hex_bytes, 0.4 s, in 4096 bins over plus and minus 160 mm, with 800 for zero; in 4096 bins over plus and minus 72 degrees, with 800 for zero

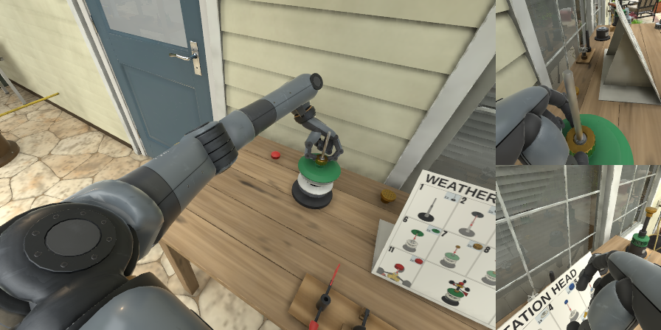R 581 321 172, -1 82 57, 99 9 -12, 25, tips 17 18 108, 26 74 109, 6 44 75, -13 40 67. L 227 488 525, -4 88 -47, -100 -6 -2, 16, tips 17 -23 108, 26 -68 109, 6 -44 63, -14 -42 57. Base. Head 36 44. Camera 1403, 0 69 72, 100 0 0

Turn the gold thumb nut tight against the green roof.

800800800800800800BDB8008008008008008008008008008008008007F280F7F987B802720C427F685680A8027AC80A80080080080080580D800800800800800
